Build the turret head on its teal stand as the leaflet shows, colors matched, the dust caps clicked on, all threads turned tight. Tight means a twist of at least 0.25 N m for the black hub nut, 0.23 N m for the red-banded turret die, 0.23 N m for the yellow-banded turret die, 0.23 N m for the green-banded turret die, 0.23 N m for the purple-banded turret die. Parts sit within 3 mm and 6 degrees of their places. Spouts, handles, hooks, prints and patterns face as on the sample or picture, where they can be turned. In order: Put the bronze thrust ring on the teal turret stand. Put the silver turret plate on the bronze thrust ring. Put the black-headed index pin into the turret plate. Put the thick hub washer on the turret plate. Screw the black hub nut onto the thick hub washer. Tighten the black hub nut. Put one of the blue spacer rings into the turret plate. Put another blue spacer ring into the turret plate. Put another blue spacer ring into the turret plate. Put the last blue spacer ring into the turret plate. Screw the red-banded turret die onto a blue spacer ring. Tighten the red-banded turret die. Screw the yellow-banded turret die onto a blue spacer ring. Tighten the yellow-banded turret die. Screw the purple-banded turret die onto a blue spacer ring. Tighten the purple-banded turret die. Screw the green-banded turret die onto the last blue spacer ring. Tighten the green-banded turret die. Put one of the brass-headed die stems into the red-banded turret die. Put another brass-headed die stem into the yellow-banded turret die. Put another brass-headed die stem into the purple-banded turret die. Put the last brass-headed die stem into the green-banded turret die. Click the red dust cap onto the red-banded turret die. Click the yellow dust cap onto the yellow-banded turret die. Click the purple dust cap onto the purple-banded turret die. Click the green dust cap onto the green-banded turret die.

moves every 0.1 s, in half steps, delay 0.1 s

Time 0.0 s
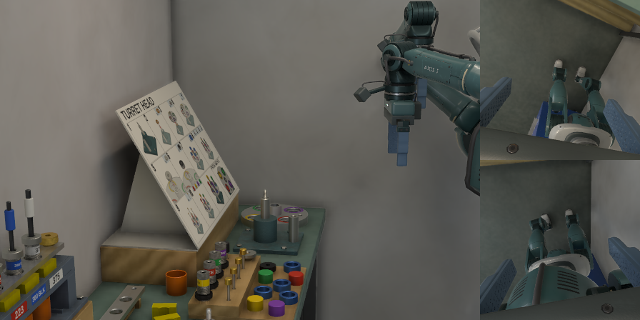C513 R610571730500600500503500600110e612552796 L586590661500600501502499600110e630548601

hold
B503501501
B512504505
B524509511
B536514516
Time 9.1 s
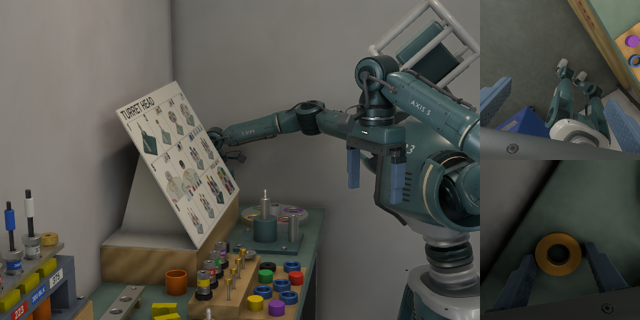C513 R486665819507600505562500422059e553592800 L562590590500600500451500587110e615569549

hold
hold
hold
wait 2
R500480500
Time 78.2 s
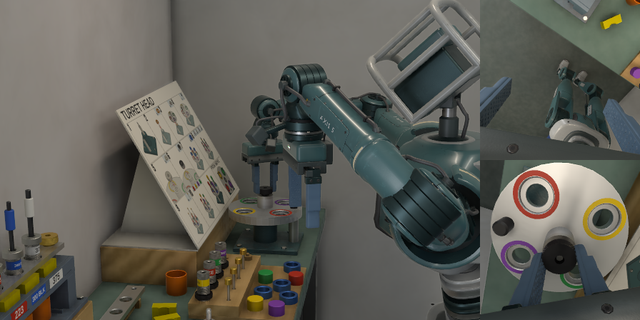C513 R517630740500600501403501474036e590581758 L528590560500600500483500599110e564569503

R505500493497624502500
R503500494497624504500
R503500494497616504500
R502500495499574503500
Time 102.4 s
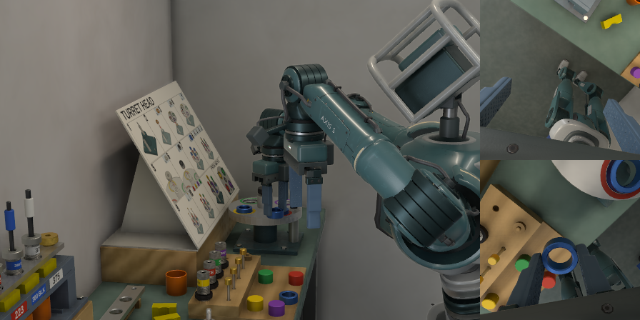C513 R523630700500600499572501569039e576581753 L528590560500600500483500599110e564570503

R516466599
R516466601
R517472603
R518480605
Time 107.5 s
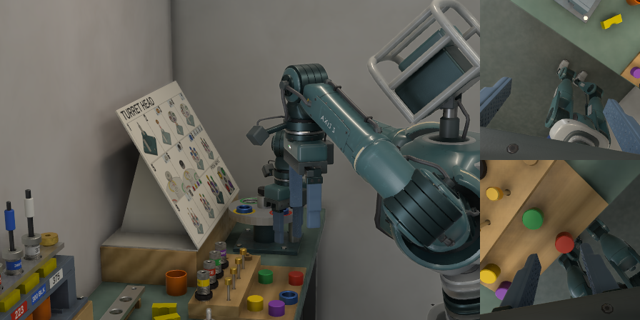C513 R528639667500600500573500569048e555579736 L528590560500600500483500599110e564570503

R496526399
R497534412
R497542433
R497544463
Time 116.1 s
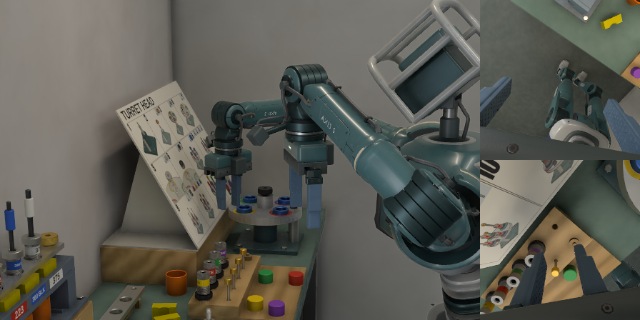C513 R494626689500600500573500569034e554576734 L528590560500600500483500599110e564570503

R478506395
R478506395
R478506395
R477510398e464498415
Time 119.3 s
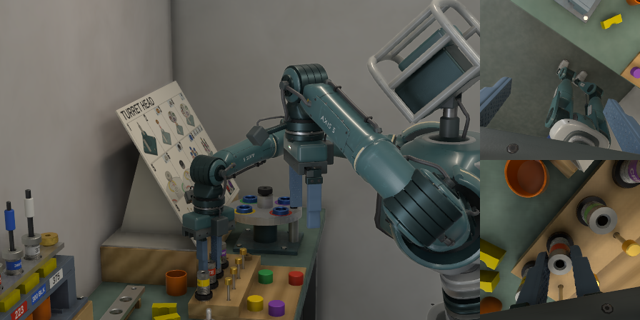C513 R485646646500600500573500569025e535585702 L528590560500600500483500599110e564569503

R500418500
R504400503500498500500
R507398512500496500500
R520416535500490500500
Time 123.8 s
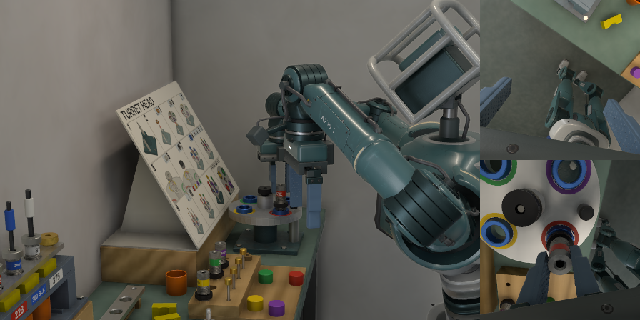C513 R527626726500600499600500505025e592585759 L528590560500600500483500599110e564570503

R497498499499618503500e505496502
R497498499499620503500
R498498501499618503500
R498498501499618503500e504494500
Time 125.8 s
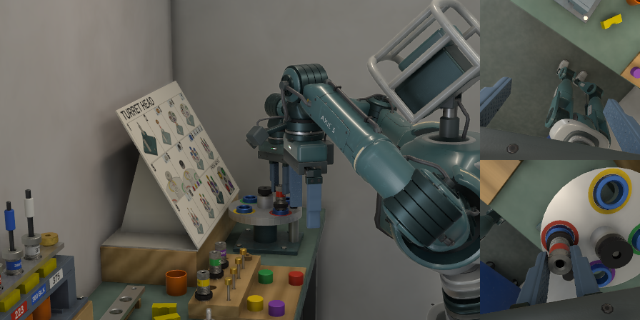C513 R527626726501600500426501568025e592583759 L528590560500600500483500599110e564569503

R500500500500450500510e502494499
R500500500500400500509
R500500500500378500500
R500500500500378500500
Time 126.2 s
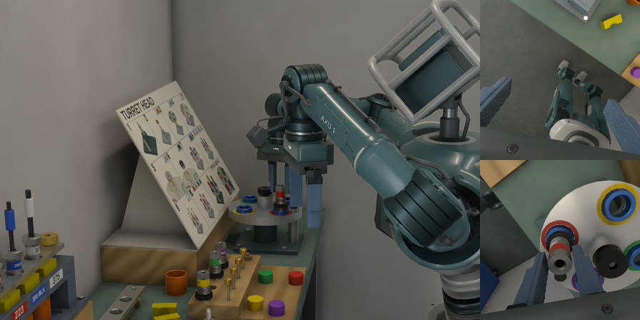C513 R527626726501600500408501539034e592582759 L528590560500600500483500599110e564570503

R500500500500376500500
R500500500502374499500e500500500
R500500500502376499500
R500500500500378500500
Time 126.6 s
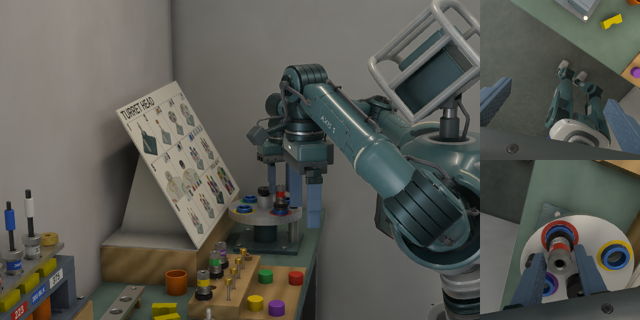C513 R527626726500600501412501453034e592584759 L528590560500600500483500599110e564570503

R500502500500376500500
R498500501500376500500e503500501
R500500500500376500500
R500498500500376500500
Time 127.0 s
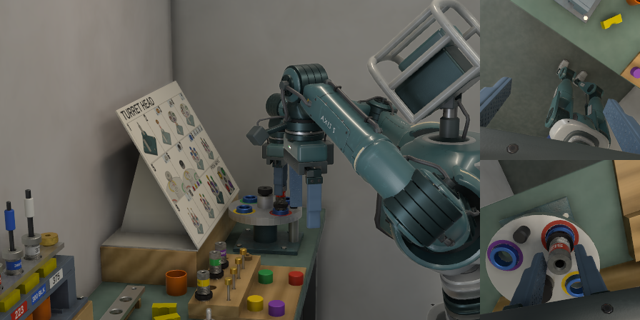C513 R527626726500600501482500402034e592584759 L528590560500600500483500599110e564570503

R500500500500376500500
R500500500500376500500
R500502500500376500500e500500500
R500500500500376500500
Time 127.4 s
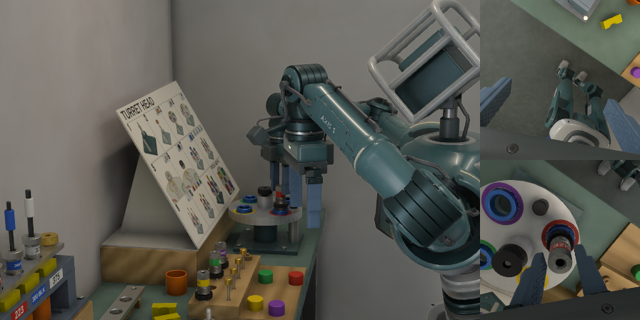C513 R527626726499600500565500424034e592586759 L528590560500600500483500599110e564570503

R500500500500374500500
R500500500502376499500
R500500500502376499500e500498500
R500500500500376500500
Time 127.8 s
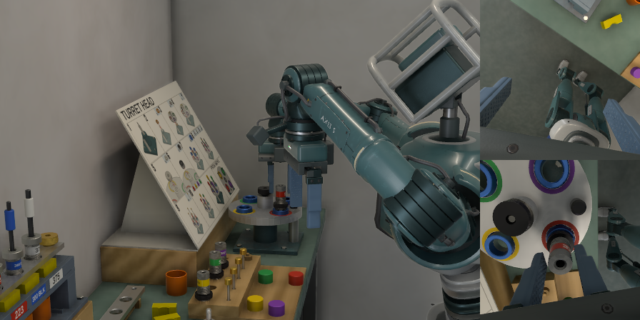C513 R527626726500600499600500504034e592586759 L528590560500600500483500599110e564569503

R500498500500374500500
R500500500500376500500
R500500500500376500500
R500500500500394500482e500498500
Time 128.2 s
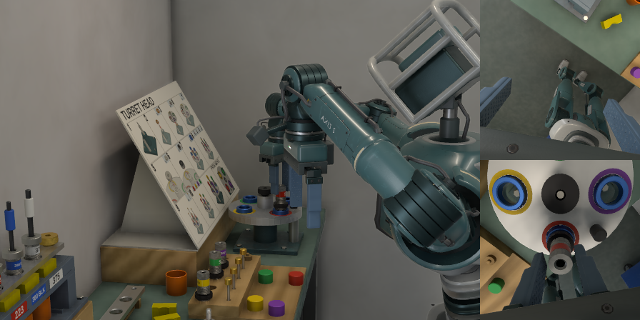C513 R527626726500600499559501580034e592587759 L528590560500600500483500599110e564570503

R500500500500476500500
R500500500500566500500
R500502500500614500500
R499502498500624500500
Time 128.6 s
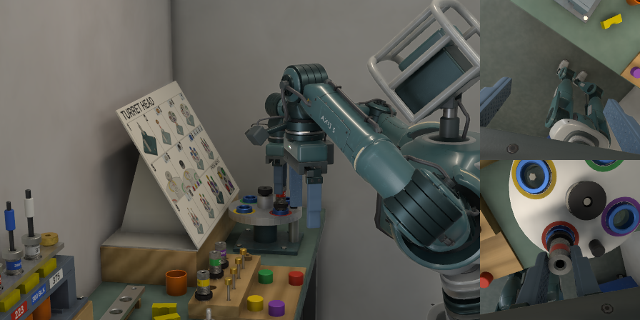C513 R527626726500600499541501591026e592586759 L528590560500600500483500599110e564569503

R499502498500624500500e503496501
R499502498498624501500
R499500498498624501500
R499500498498624501500e504494500
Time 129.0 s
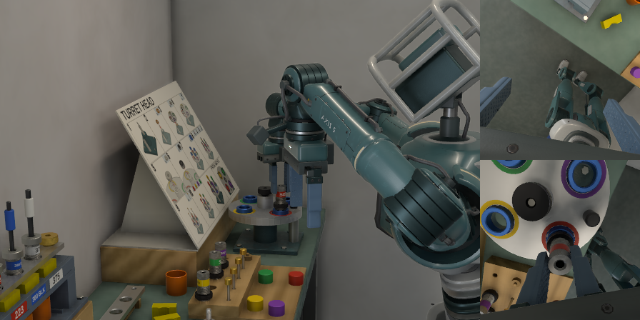C513 R527626726500600499597500525025e592586759 L529590560500600500483500599110e564569503

R499500498498624501500
R499500498498624501500
R497500499499624503500
R497500499499624503500e502492499
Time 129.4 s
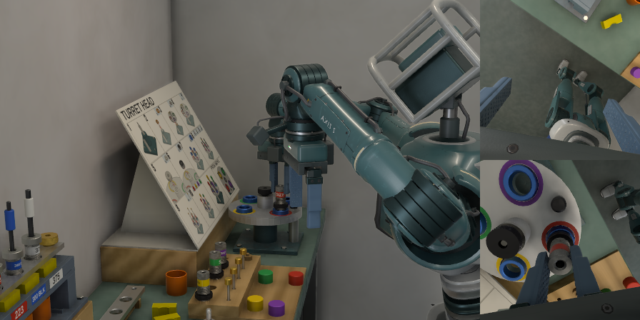C513 R527626726500600500580500440025e592585759 L528590560500600500483500599110e564570503

R497500499499624503500
R497500499499624503500
R497500499501624502500
R497500499501624502500
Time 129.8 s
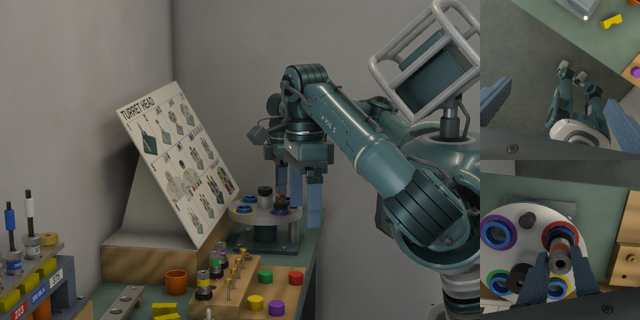C513 R527626726500600500503500400025e593584759 L529590560500600500483500599110e564569503

R498500501501626502500e499492498
R498500501500624500500
R498500501500624500500
R498500501501624502500
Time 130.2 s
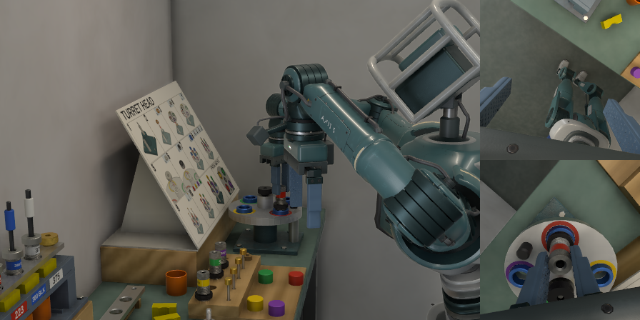C513 R527627726500600501424501435025e592583759 L528590560500600500483500599110e564569503

R498500501501624502500
R498500501501626502500e502492499
R499500503499626503500
R499500503499616503500
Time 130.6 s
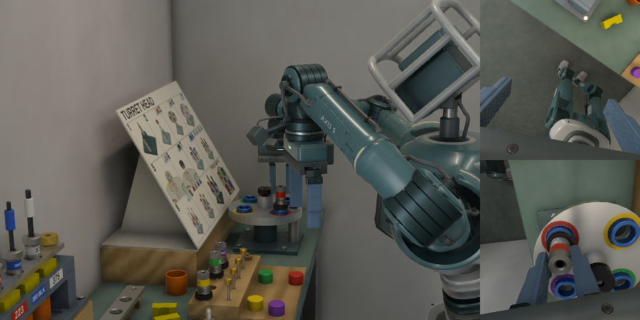C513 R527627726501600501402501519025e592583759 L528590560500600500483500599110e564570503

R501500502500574500500
R501500502500530500500
hold
hold
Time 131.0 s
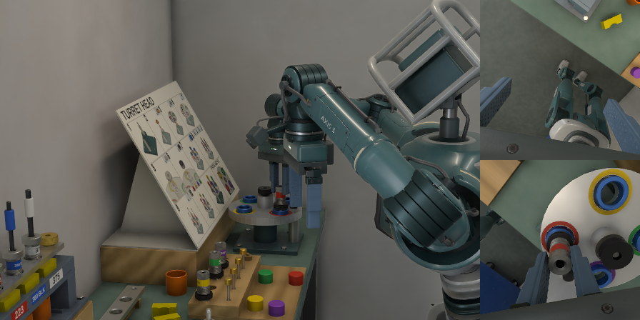C513 R527627726501600500427501568025e592583759 L528590560500600500483500599110e564570503

R501500502500450500510
R501500502500400500509e500500500
R500500500500376500500
R499500498500374500500
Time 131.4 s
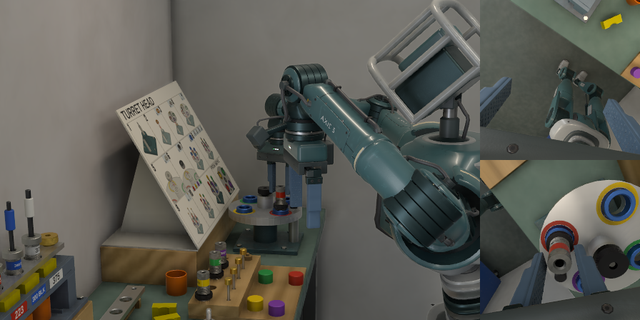C513 R527627726501600500408501540034e592583759 L528590560500600500483500599110e564569503

R500500500502374499500
R500500500502374499500e500500500
R500500500500376500500
R500500500500376500500
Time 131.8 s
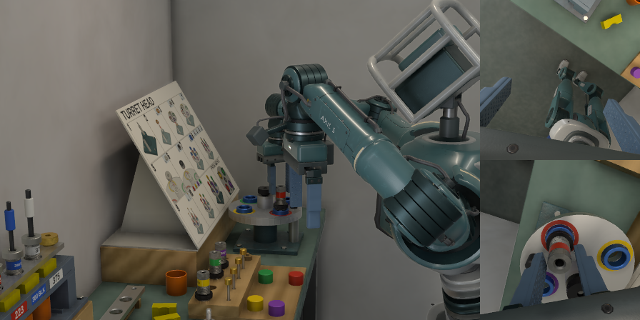C513 R527627726500600501412501453034e592584759 L528590560500600500483500599110e564570503

R500500500500376500500
R500500500500376500500e503500501
R500500500500376500500
R500500500500374500500
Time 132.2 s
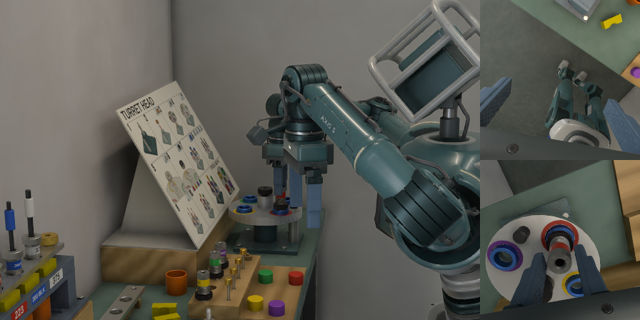C513 R527627726500600500481500402034e592584759 L528590560500600500483500599110e564569503

R500500500500376500500
R500500500500376500500
R500500500501376502500e502496499
R500500500500378500500
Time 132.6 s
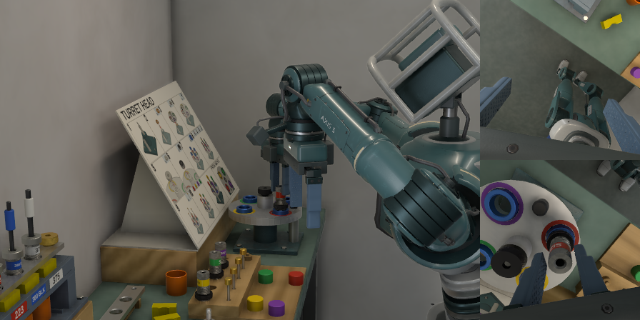C513 R527626726499600500566500424034e592586759 L528590560500600500483500599110e564569503

R500500500502376499500
R500502500502376499500
R500500500500374500500
R500500500500376500500
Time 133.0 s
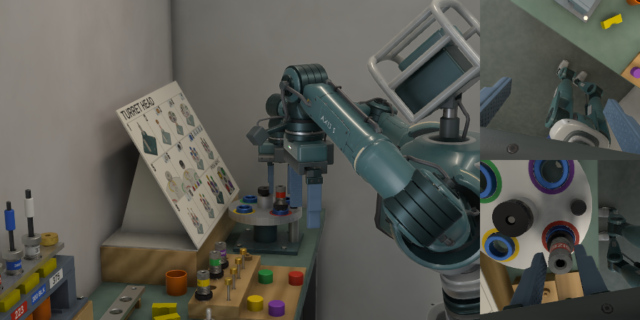C513 R527627726500600500600500503034e592586759 L528590560500600500483500599110e564570503

R500500500500374500500e500498500
R500500500502376499500
R500498500502376499500
R500500500500392500482
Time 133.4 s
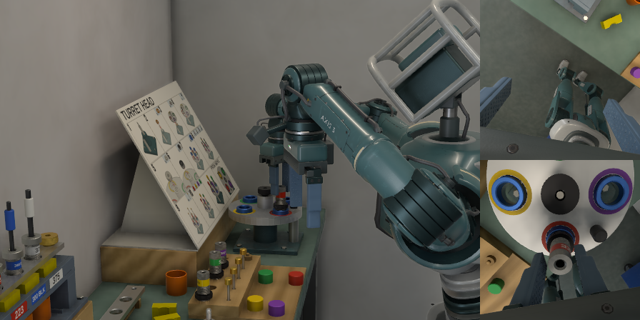C513 R527627726500600499560500580034e592586759 L528590560500600500483500599110e564569503

R500500500500476500500
R500500500500566500500e502492499
R499500498500614500500
R499500498500624500500
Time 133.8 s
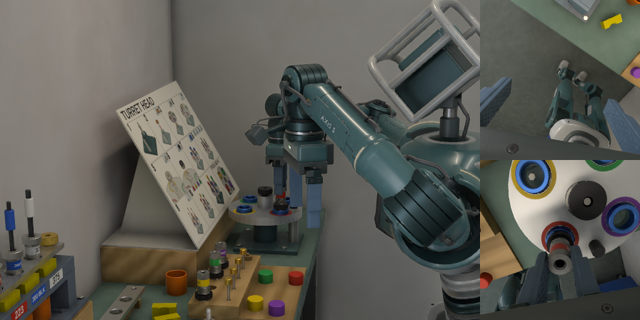C513 R527627726500600499541500591025e592586759 L528590560500600500483500599110e564570503

R499500498498626501500
R499500498498626501500
R499500498498624501500e504492500
R499500498498624501500
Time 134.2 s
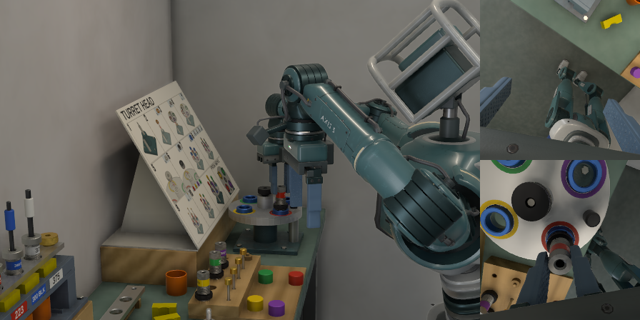C513 R527627726500600500597500525025e592586759 L528590560500600500483500599110e564570503

R499500498499624503500
R499500498499624503500
R497500499499626503500
R497500499501626502500
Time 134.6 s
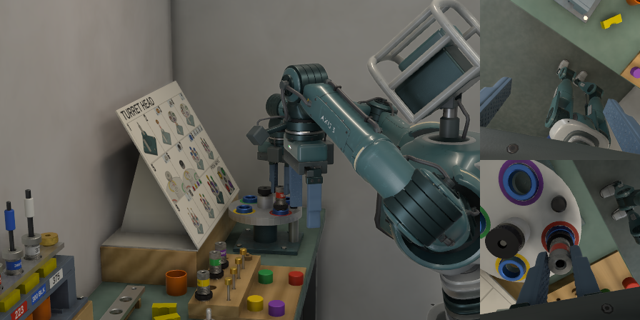C513 R527627726500600500580500440025e593585759 L528590560500600500483500599110e564570503

R497500499501624502500e502490499
R497500499501624502500
R497500499501624502500
R498500501501624502500
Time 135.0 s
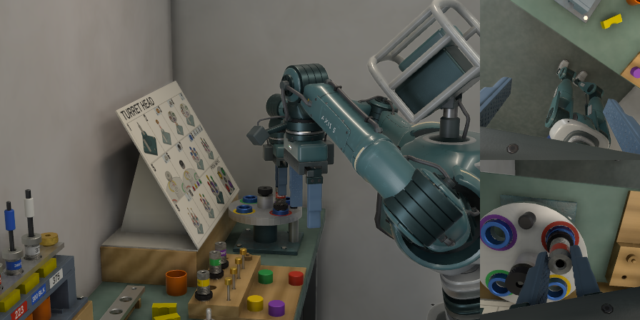C513 R527627726500600500503500400025e593584759 L529590560500600500483500599110e564570503

R498500501501624502500
R498500501501624502500e499492498
R498500501500624500500
R498500501500626500500
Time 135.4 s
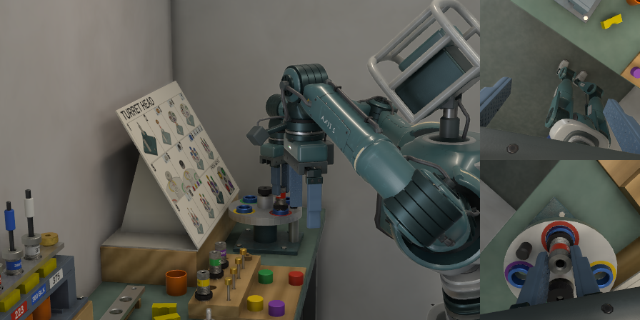C513 R527627726500600501424501435025e592584759 L528590560500600500483500599110e564570503

R498500501501624502500
R498500501501624502500
R498500501499624503500e502492499
R500500500499618503500
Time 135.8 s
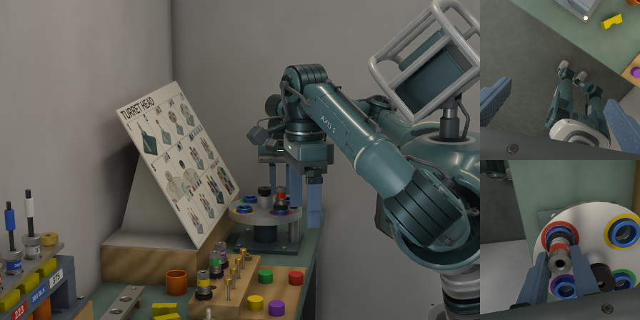C513 R527627726501600501402501518025e592583759 L528590560500600500483500599110e564570503

R501500502500574500500
R501498502500528500500
hold
hold
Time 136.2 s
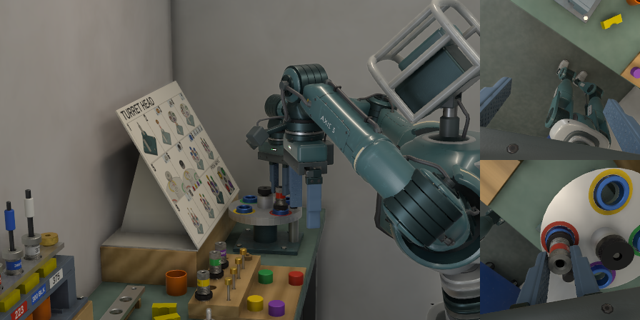C513 R527627726501600500426501568025e592582759 L528590560500600500483500599110e564569503

R500498500500450500510
R500498500500400500509
R501500502500378500500
R500502500502378499500e503500501
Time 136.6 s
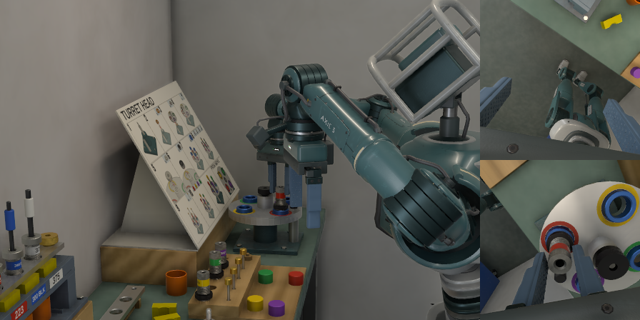C513 R527627726501600500408500539035e592583759 L528590560500600500483500599110e564569503

R500500500502376499500
R499498498500376500500
R500500500500376500500
R501502502500374500500e503502501
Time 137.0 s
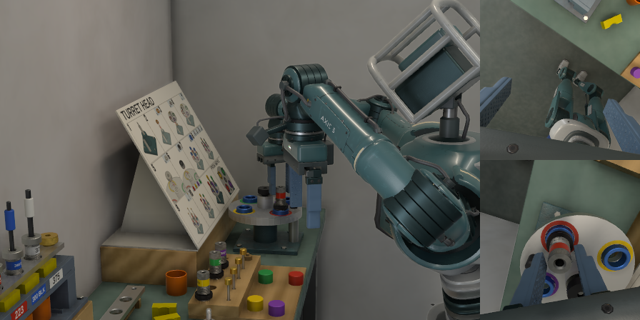C513 R527627726500600501411500454034e592584759 L528590560500600500483500599110e564570503

R500500500502374499500
R500500500500376500500
R499500498500376500500
R500500500500376500500e503500501
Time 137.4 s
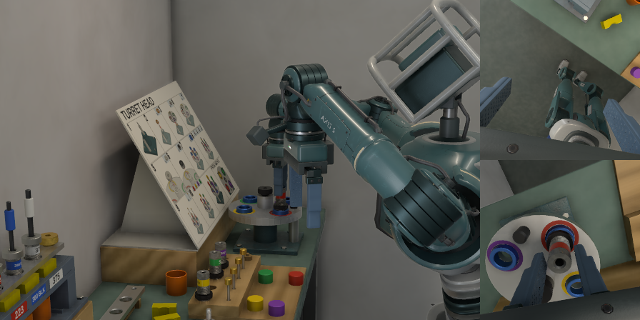C513 R527627726499600501481500402034e592584759 L528590560500600500483500599110e564570503

R500500500500376500500
R500500500500374500500
R500500500502376499500
R500500500502376499500
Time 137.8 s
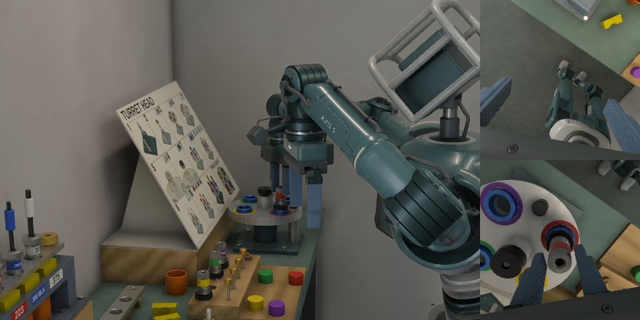C513 R527627726499600499565500424034e593585759 L528590560500600500483500599110e564569503

R500500500500376500500e500500500
R500500500500376500500
R500500500500376500500
R500502500500376500500
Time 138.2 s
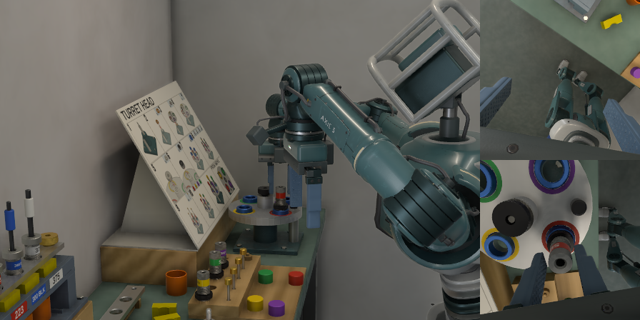C513 R527627726500600499600500504034e592586759 L528590560500600500483500599110e564569503

R500500500500378500500e500500500
R500500500502376499500
R500498500502374499500
R500500500500392500482
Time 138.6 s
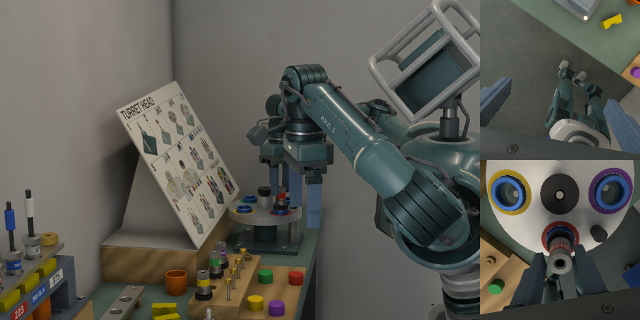C513 R527627726500600499560500580034e592586759 L528590560500600500483500599110e564570503

R500500500500474500500
R500500500500566500500e502492499
R500500500500614500500
R499500498500624500500
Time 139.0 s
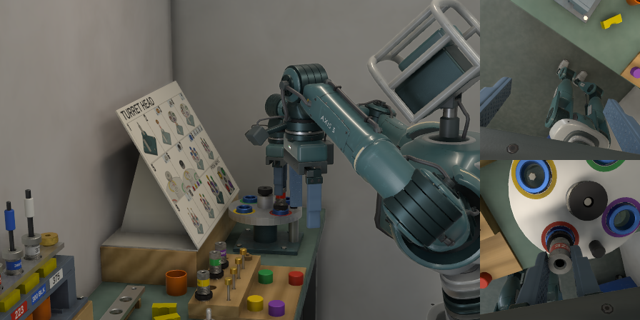C513 R527627726500600499541500591026e592587759 L528590560500600500483500599110e564570503

R499500498498624501500
R499500498498626501500
R499500498498626501500e504492500
R499500498498624501500
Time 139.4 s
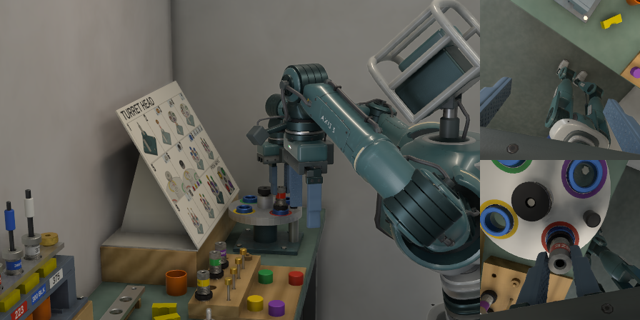C513 R527627726500600500597500525025e592586759 L528590560500600500483500599110e564570503

R499500498499624503500
R499500498499624503500
R497500499499624503500
R497500499499624503500e502492499
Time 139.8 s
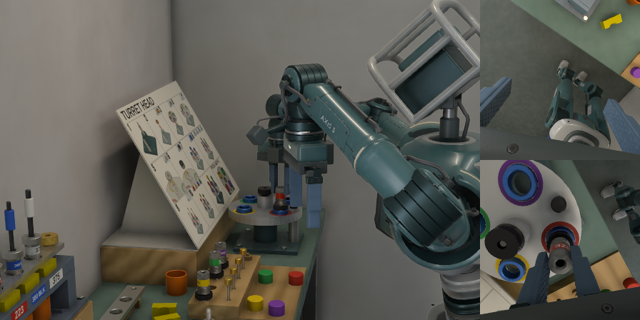C513 R527627726500600500580500440025e592585759 L528590560500600500483500599110e564570503

R497500499499624503500
R497500499499626503500
R497500499501626502500
R498500501501626502500
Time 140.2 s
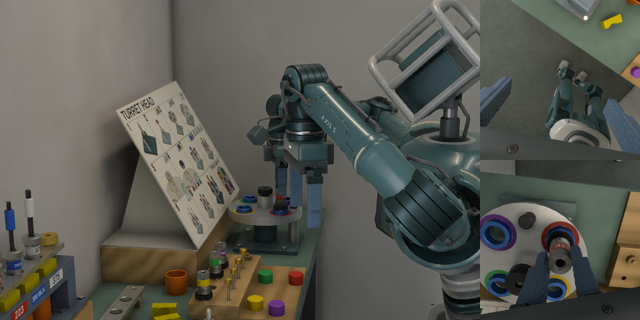C513 R527627726500600500503500400025e592585759 L529590560500600500483500599110e564569503

R498500501501624502500e502492499
R498500501501624502500
R498500501501624502500
R498500501501626502500
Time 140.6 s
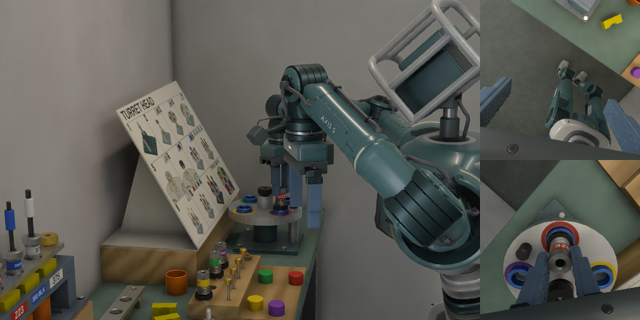C513 R527627726500600500424501435025e592584759 L528590560500600500483500599110e564569503

R498500501501624502500
R498500501501626502500e502492499
R499500503501624502500
R501500502501616502500
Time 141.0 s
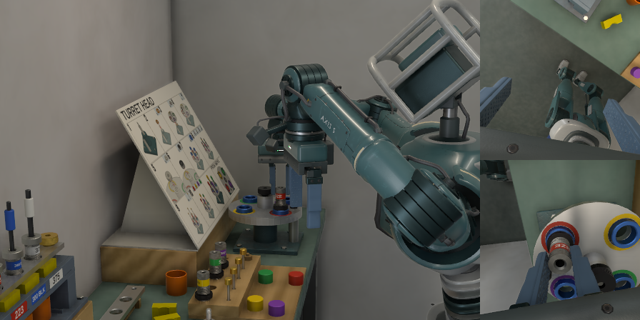C513 R527627726501600500402501519025e592583759 L528590560500600500483500599110e564570503

R501500502501576502500
hold
hold
hold
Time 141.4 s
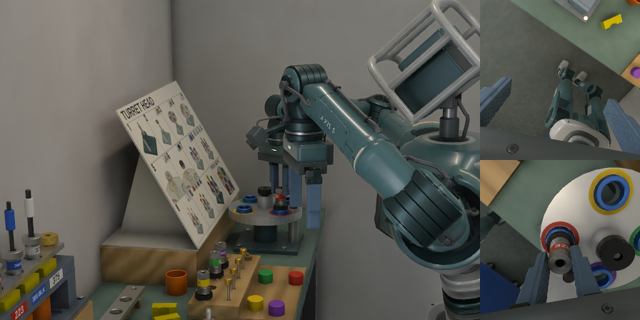C513 R527627726501600500427501568025e592583759 L528590560500600500483500599110e564570503

R501500502502450499510
R501500502502400499508
R500500500501378502500e502496499
R500500500501378502500
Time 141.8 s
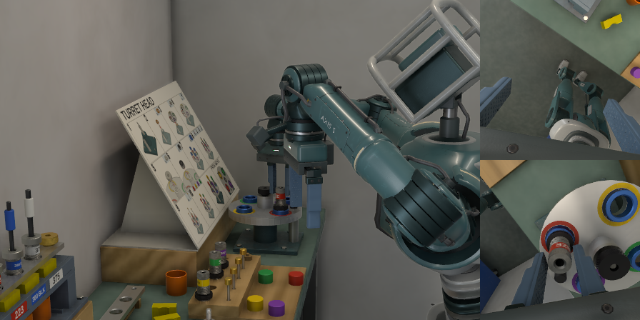C513 R527627726501600500408501539033e592583759 L528590560500600500483500599110e564569503

R500498500500376500500
R500500500502376499500
R498500501500376500500
R500500500500374500500
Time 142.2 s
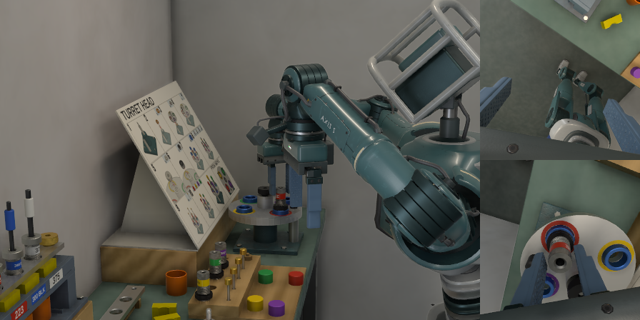C513 R527627726500600501411500454033e592584759 L528590560500600500483500599110e564570503

R500500500502376499500e500500500
R500500500502376499500
R499500498500376500500
R500502500500376500500
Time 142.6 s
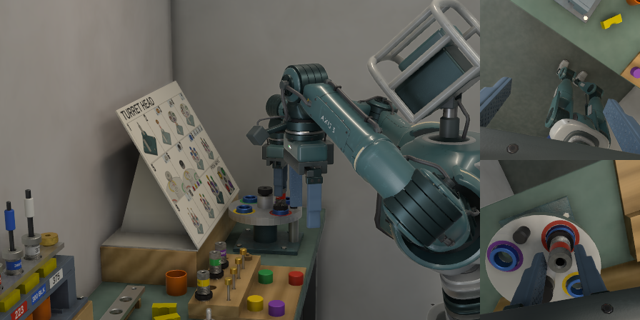C513 R527627726499600501481501402033e592584759 L528590560500600500483500599110e564569503

R500500500500376500500e503500501
R500500500500376500500
R499498498500376500500
R500500500502376499500
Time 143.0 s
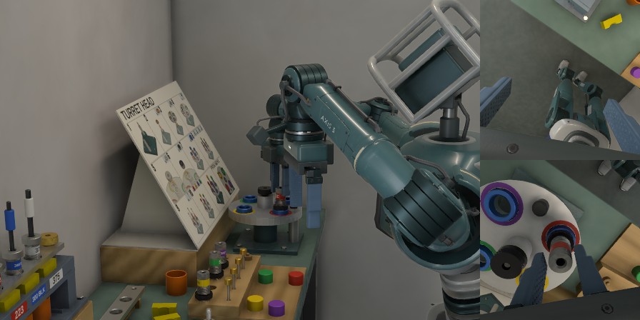C513 R527627726499600500565500424033e593585759 L528590560500600500483500599110e564569503

R500500500502376499500e497500499
R502502499500376500500
R500500500500376500500
R500500500500376500500
